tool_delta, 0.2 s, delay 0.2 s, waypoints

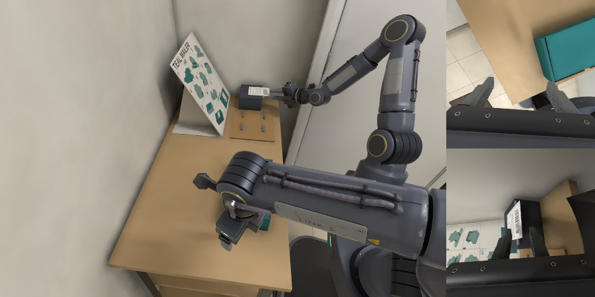R 240 594 972, -66 35 66, 42 90 -5, 30. L 38 507 263, 2 99 17, 56 -15 81, 90. Base. Camera 680, 0 70 72, 100 0 0

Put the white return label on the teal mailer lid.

R503493528500500500492 L500500500500500499500
